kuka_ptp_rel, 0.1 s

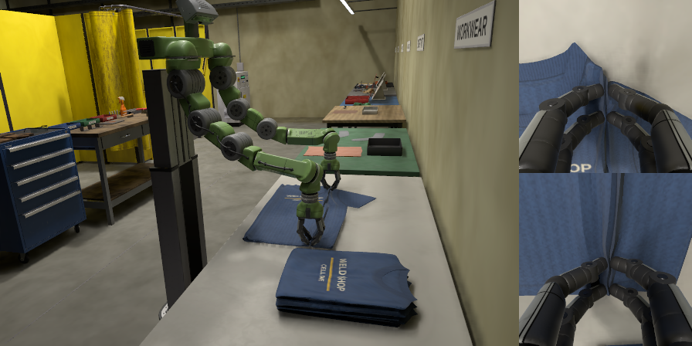R joints 16 28 20 36 149 101 133, 589 -343 818, 0 0 -100, 100 0 0, 1, tips 18 -4 147, 18 13 147, -18 12 147, -18 -6 147. L joints 7 23 19 45 147 105 -40, 591 259 817, 1 0 -100, 100 0 1, 2, tips 18 10 147, 18 -9 147, -18 -7 146, -18 10 147. Torso joints 789. Base. Camera 805 -1618 1448, -28 92 -28, 96 28 -5

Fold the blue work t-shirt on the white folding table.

R: PTP_REL {A1 0.13, A2 -1.18, A3 1.23, A4 0.89, A5 -0.58, A6 1.27, A7 -0.71}
R: GRIP(0.0)
L: PTP_REL {A1 -0.10, A2 -0.76, A3 0.87, A4 0.67, A5 -0.87, A6 1.28, A7 -0.51}
L: GRIP(0.0)
